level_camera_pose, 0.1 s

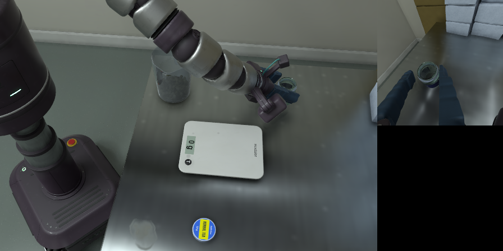R 297 703 643, 74 61 30, 37 0 -93, 77. Camera 1503, -1 79 61, 100 1 0
R574676411574561530537500407077

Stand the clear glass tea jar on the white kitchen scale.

R574676411573561530537500407041
